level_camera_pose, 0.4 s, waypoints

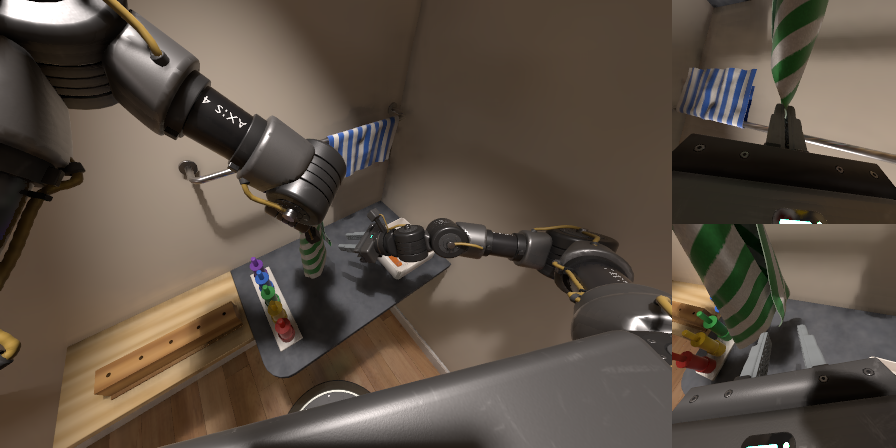R 33 554 412, -71 55 43, 50 -3 86, 37. L -81 356 428, -9 55 83, -99 0 -10, 2. Base. Head -11 49. Camera 772, 0 75 66, 100 0 0
R508638353429555543550497586037 L480589357491555583401500490002 B500500500 E500500

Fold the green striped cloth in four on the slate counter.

R505639351434544561567499574033 L480589357491555583401500490000
